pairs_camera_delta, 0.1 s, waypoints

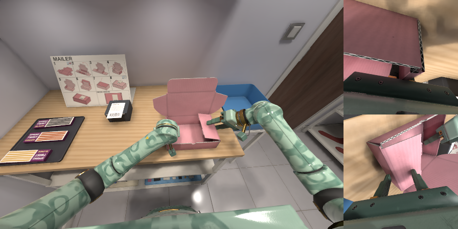R 203 52 568, -60 27 75, -78 -39 -49, 55. L -26 93 609, -4 16 99, -100 5 -5, 9. Base. Head -5 49. Camera 544, 0 -66 -75

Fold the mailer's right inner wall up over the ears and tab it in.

R: position x=-5 y=+7 z=+9 rotation rx=+3.1 ry=+13.6 rz=-11.2 grip=-6 | L: position x=-1 y=+5 z=+8 rotation rx=+0.1 ry=+0.1 rz=-0.1 grip=-1 | base forward=+0 left=+0 turn_left=+0.0 | head pan=+0.2 tilt=+0.0
